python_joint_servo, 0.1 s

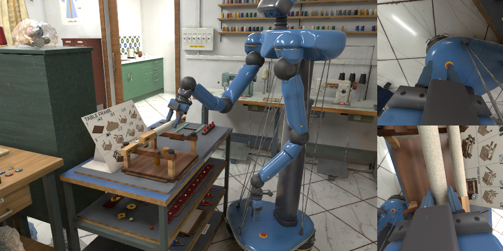R joints -35 43 83 -9 -102 -30, 624 129 993, 42 11 -90, 81 -50 31, 37. L joints -2 -23 69 0 -46 2, 175 213 457, 0 0 -100, 0 -100 0, 38. Torso joints 612. Base. Camera 710 1542 1436, -12 -95 -30, -99 12 0
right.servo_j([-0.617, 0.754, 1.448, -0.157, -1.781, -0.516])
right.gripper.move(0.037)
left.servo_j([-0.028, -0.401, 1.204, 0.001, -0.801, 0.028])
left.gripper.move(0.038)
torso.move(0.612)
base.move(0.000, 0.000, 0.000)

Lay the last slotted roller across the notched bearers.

right.servo_j([-0.671, 0.733, 1.449, -0.158, -1.800, -0.471])
right.gripper.move(0.000)
left.servo_j([-0.029, -0.402, 1.204, 0.001, -0.801, 0.029])
